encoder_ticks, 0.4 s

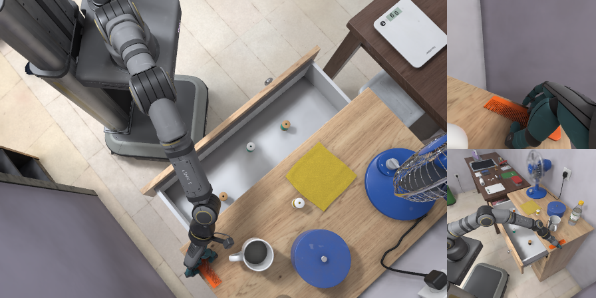R joints 58 61 -4 63 -62 30 139, 327 -608 161, 39 -42 -82, -72 -69 0, 22, tips 13 15 90, 14 62 90, 5 37 62. Torso joints 527. Camera 359 -459 1201, -1 18 -98, 100 8 1
2703,2740,2006,2769,1340,2395,3626,22,13,15,90,14,62,90,5,37,62,527

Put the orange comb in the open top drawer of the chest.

2701,2753,2001,2762,1337,2385,3631,23,13,14,91,13,64,91,5,37,62,527
